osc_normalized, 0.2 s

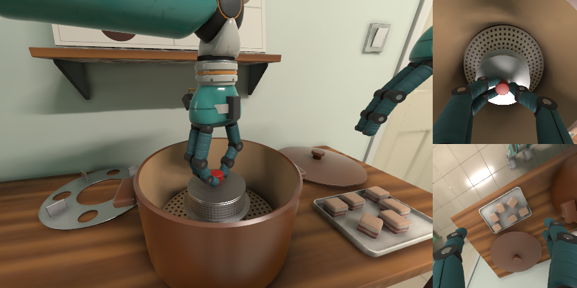R 369 -394 200, 0 0 -100, 43 90 0, 126, tips 0 -75 146, 12 74 147, -12 74 147. L 452 -89 115, -2 -1 -100, 45 -89 0, 12, tips 0 13 145, 12 -15 146, -12 -17 146. Base. Head -14 22. Camera 198 -23 275, 90 -23 -37, -24 -97 0

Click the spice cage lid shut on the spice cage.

[0.000, 0.000, 0.000, 0.000, 0.000, 0.000, -1.00, 0.000, 0.000, 0.000, 0.000, 0.000, 0.000, 0.000, 0.000, 0.000, -0.002, 0.000, 0.016, 0.000, 0.000, 0.000, 1.00, 0.000, 0.000, 0.000, 0.000, 0.000, 0.000, 0.000, 0.000, 0.000, 0.000, 0.000, 0.000, 0.000, 0.000]
